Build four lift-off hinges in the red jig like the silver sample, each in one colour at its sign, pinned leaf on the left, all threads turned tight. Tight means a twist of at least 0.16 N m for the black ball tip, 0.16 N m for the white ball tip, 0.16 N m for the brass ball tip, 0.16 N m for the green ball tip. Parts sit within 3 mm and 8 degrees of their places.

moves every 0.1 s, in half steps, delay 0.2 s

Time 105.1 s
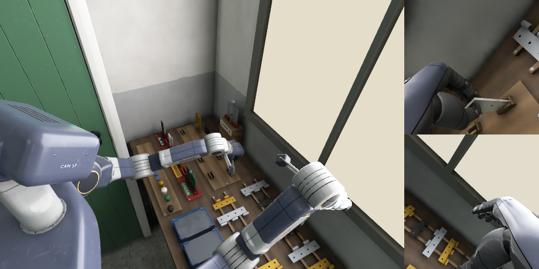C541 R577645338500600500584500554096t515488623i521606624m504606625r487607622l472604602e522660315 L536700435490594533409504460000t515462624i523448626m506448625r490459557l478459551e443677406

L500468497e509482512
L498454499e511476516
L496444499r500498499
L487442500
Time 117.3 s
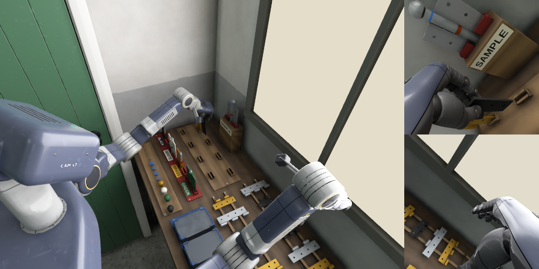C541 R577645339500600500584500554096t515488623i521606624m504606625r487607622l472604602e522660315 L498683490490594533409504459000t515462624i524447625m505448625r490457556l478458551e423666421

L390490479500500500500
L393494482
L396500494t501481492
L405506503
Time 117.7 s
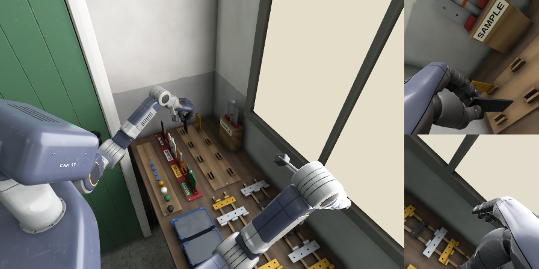C541 R577645339500600500584500554096t515488623i521606624m504606625r487607622l472604602e522660315 L478681487490594534409505460000t515462624i524447625m505448625r490457556l478458551e408674415

L428506506
L456502505
L479500501
hold
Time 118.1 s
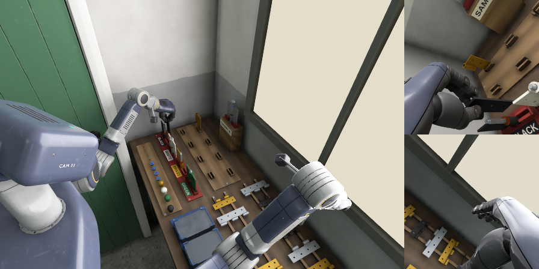C541 R577644339500600500584500554096t515488623i521606624m504606625r487607622l472604602e522660315 L460682488490594533409505460000t515461624i524447625m505448625r490457556l478458551e401677411

hold
hold
hold
hold
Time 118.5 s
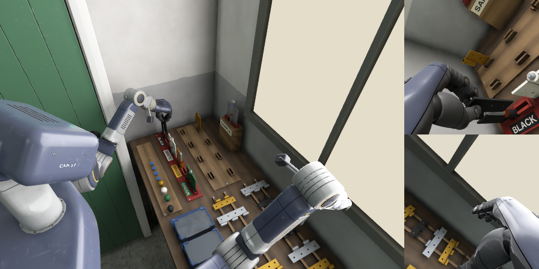C541 R577645339500600500584500554096t515488623i521606624m504606625r487607622l472604602e522660315 L458682488490594533409504460000t515461624i524447625m505448625r490457556l478458551e401677411

L500498497500502500500t500482493m500511494
L501500498500506500500
L501502498499508502500e495492506
L501504498499510502500
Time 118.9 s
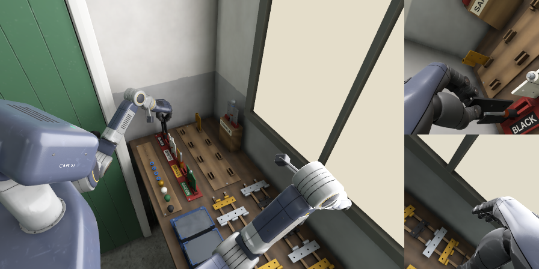C541 R577645339500600500584500554096t515488623i521606624m504606625r487607622l472604602e522660315 L458683488491594533408504461000t515461624i524447625m505448625r490457556l478458551e401676411

L501510498
L500514497
L501518496
L501518496
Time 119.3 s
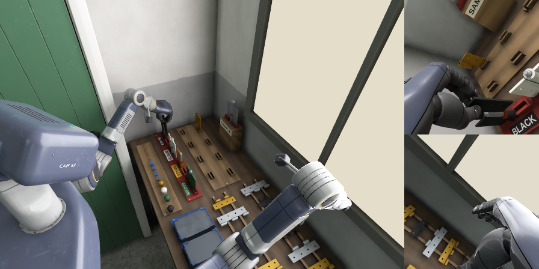C541 R577645339500600500584500554096t515488623i521606624m504606625r487607622l472604602e522660315 L459685488491594533406503466000t515462624i524447625m505448625r490457556l478458551e400676411

L500516497
L497512498
hold
hold
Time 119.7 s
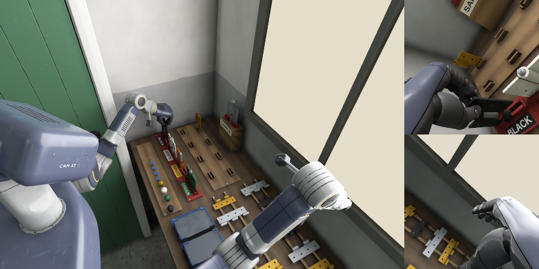C541 R577645339500600500584500554096t515488623i521606624m504606625r487607622l472604602e522660315 L459690488491594533406503465000t515462624i524447625m505448625r490457556l478458551e400678409

hold
hold
L501496496
hold
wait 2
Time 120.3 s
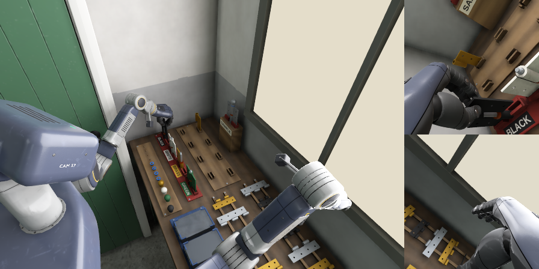C541 R577645339500600500584500554096t515488623i521606624m504606625r487607622l472604602e522660315 L459690488491594533406503465000t515462624i524447625m505448625r490457556l478458551e400678409

L498504496502500501500
L498512496
L498520496504500501500
L498526496
L500528497
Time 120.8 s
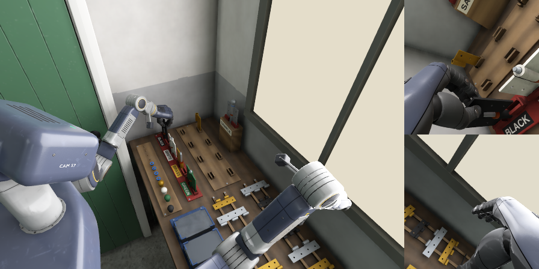C541 R577645339500600500584500554096t515488623i521606624m504606625r487607622l472604602e522660315 L459692488491594534406503465000t515462624i524447625m505448625r490457556l478458551e400680408

L500526497
L500522497
L500516497t499486495i499505498m500509495
L498508496t500495498i500502499m500503498
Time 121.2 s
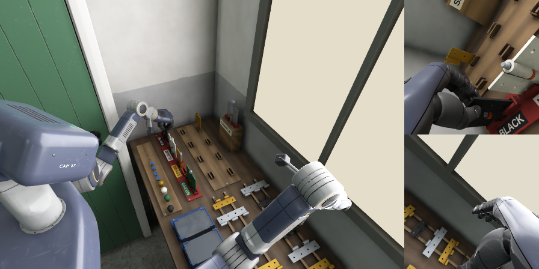C541 R577645339500600500584500554096t515488623i521606624m504606625r487607622l472604602e522660315 L459699488491593535406503466000t515462624i524447625m505448625r490457556l478458551e401683405

Lt500501500i500499500m500499500
Lt500502500i500498500m500498500
Lt500503500i500497500m500497500
Lt500504500i500496500m500496500
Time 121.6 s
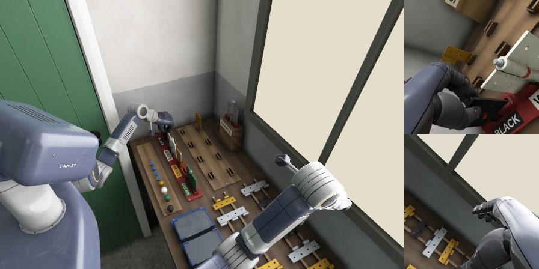C541 R577645338500600500584500554096t515488623i521606624m504606625r487607622l472604602e522660315 L458700488491593535406503465002t514463624i524446625m505447625r490457556l478458551e401683404

Lt500507500i500492500m500490500r500502504l501502502
Li500493500m501491500r500501504l500501503
Lt501503500i500495501r500502507l501502506
Ll500501504
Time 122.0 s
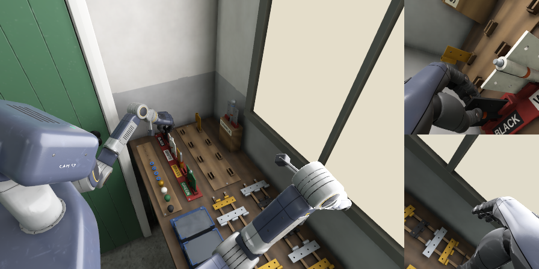C541 R577645339500600500584500554096t515488623i521606624m504606625r487607622l472604602e522660315 L458700488491593535406503465017t514470624i524438625m505438625r490459559l478459553e401683404

Li500499500r500500503
Lr500500502l500500502
Lr500500502
Ll500500502
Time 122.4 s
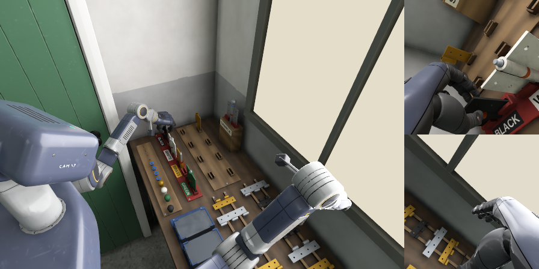C541 R577645339500600500584500554096t515488623i521606624m504606625r487607622l472604602e522660315 L458700488491593535406503466020t515471624i524436625m506436625r490460565l478460558e401683404

Lr500500501
L500496497r500500501
L500484497
L501470498
L509452502
L520444507
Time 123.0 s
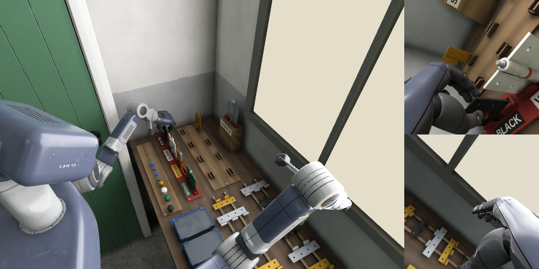C541 R577645339500600500584500554096t515488623i521606624m504606625r487607622l472604602e522660315 L459697488491593535406504466020t515471624i524436625m506436625r490460566l478460559e401682405

L543458523500498500500e520458543
L566478535500496500500
L582492544500496500500
L589500548500496497500
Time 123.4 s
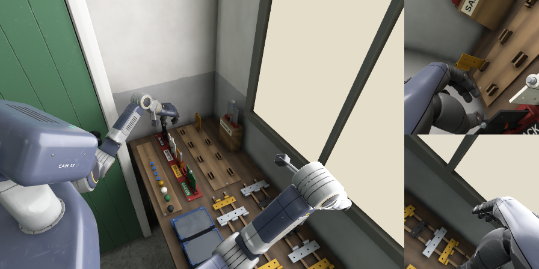C541 R577644338500600500584500554096t515488623i521606624m504606625r487607622l472604602e522660315 L468689493490593534407503464020t515471624i524436625m506436625r490460566l478460559e405674414

L591502549500496497500
L589500548501496498500
L583500546501496498500
L577500541
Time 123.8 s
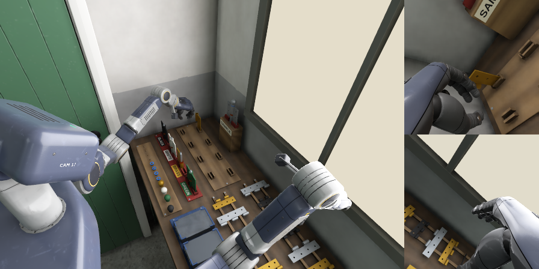C541 R577645339500600500584500554096t515488623i521606624m504606625r487607622l472604602e522660315 L487690505490594533408504461020t515471624i524436625m506436625r490460566l478460559e421663422

L558500529501498498500
L535500517
L514500505
hold
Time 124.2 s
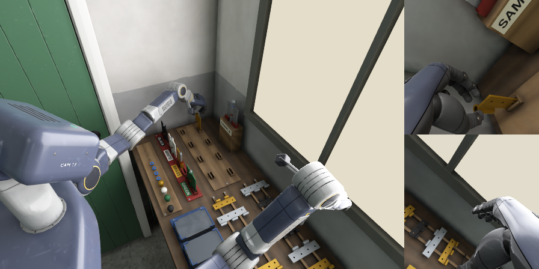C541 R577645339500600500584500554096t515488623i521606624m504606625r487607622l472604602e522660315 L500690513490594533408504460020t515471624i524436625m506436625r490460566l478460559e435651425

L497498498
hold
hold
L500506497
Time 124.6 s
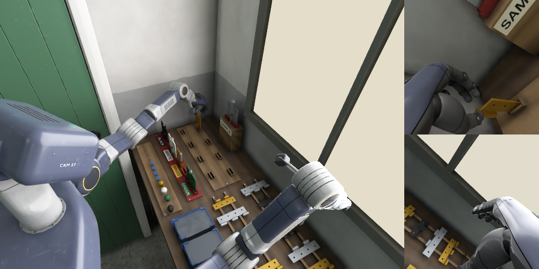C541 R577645339500600500584500554096t515488623i521606624m504606625r487607622l472604602e522660315 L500690513490594533408504460020t515471624i524436625m506436625r490460566l478460559e436651425

L497516498
L498530496
L498540496
L498536496
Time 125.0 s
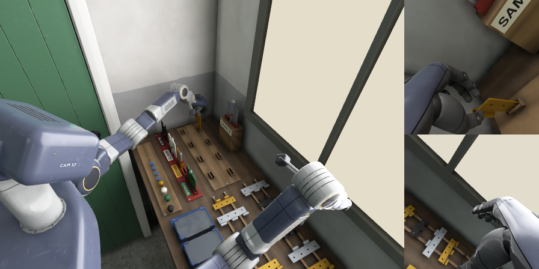C541 R577645338500600500584500554096t515488623i521606624m504606625r487607622l472604602e522660315 L500694513490594533408504460020t515471624i524436625m506436625r490460566l478460559e436652425

L498522496
L499510494
hold
hold
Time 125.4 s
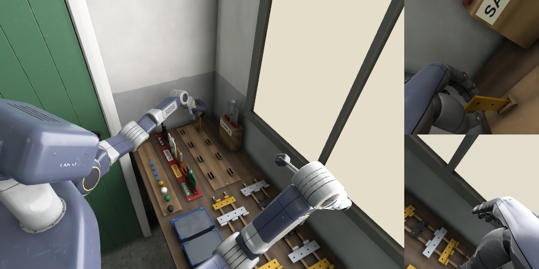C541 R577645339500600500584500554096t515488623i521606624m504606625r487607622l472604602e522660315 L500700513490594533408504460020t515471624i524436625m506436625r490460566l478460559e437654424

Lt500496500i500503500m500504500
Lt500495500i500504500m500505500
Li500504500m500505500
Lt500496500i500504500m500505500
Lt500496500i500504500m500505500
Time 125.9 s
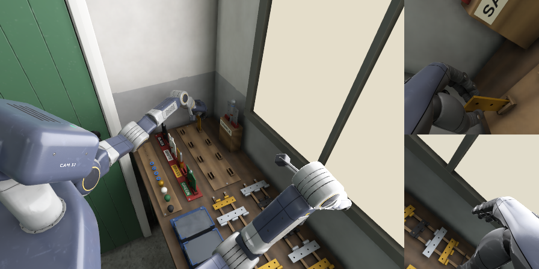C541 R577645339500600500584500554096t515488623i521606624m504606625r487607622l472604602e522660315 L500700513490594533408504460013t515467624i524439625m506440625r490460566l478460559e437654424

Lt500496500i500504500m500505500
Lt500496500i500504500m500505500
Lt500496500i500504500m500505500
Lt500501500i500505500m500500499
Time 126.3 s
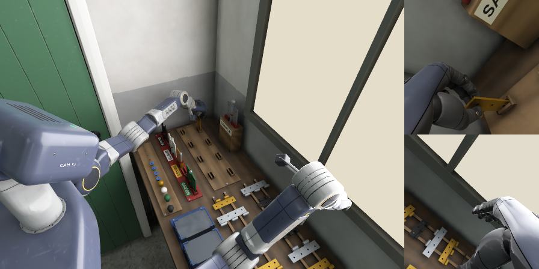C541 R577645339500600500584500554096t515488623i521606624m504606625r487607622l472604602e522660315 L500700513490594533408504460004t515463624i524444625m506445626r490460566l478460559e437654424

Lt500496499i499501500m500503499
Lt501488496i499503498m500506497r500500498l501500499
Lt502480493i498506497m499509496r500500497l501500497
Lt502479491i498508496m499510494
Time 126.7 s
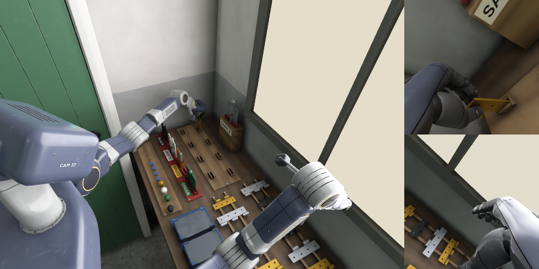C541 R577645338500600500584500554096t515488623i521606624m504606625r487607622l472604602e522660315 L500700513490594533408504460001t515463625i524446626m506447626r490460566l478460559e437654424

Lt502480492i498509497r500500497l501500498
Lm499511494r500500497l500500498
Lm499511495l500500498
Lr500500497l500500498
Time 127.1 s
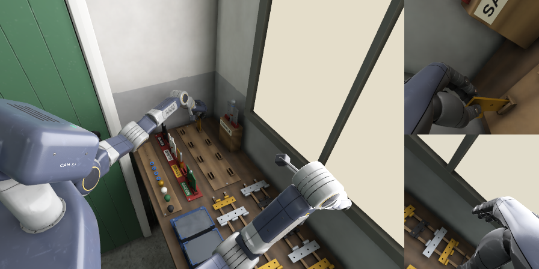C541 R577645339500600500584500554096t515488623i521606624m504606625r487607622l472604602e522660315 L500700513490594533408504460000t515461624i524447625m506447625r490460562l479460556e437654424

L498494496
L498484496r500499497l500499498
L498468496
L498452496
L498442493r499499498l500499498
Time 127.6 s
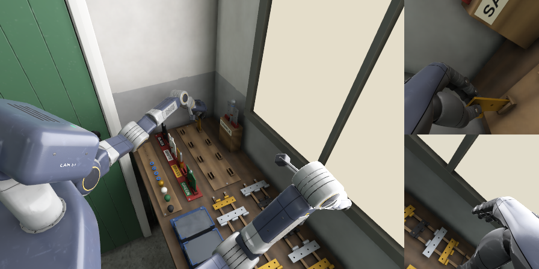C541 R577645339500600500584500554096t515488623i521606624m504606625r487607622l472604602e522660315 L500698513490594533408504460000t516461624i524447625m507447626r491459558l479459553e437653424

L495438484e482490507
L487444470
L477460445r500498499
L471470423
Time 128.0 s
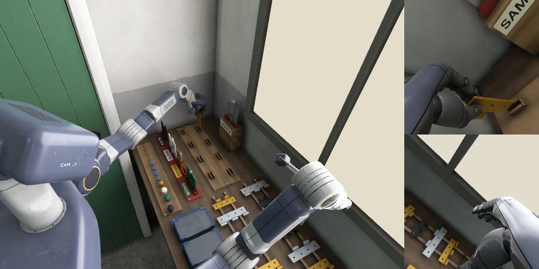C541 R577645338500600500584500554096t515488623i521606624m504606625r487607622l472604602e522660315 L499687511490594533408504460000t516461624i524447625m507447626r490458556l478458551e432653426

L476482406
L486488396
L492492391
L495494391e475542473
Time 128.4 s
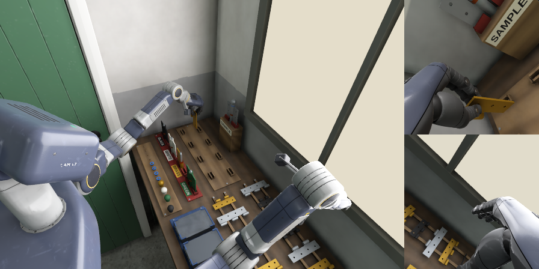C541 R577644339500600500584500554096t515488623i521606624m504606625r487607622l472604602e522660315 L494682492490594534408505460000t516461624i524447625m507448626r490457555l478458551e421666421

L495496391e479538474
L494496392e486536472
L494494392e493534472
L497494392e498530473
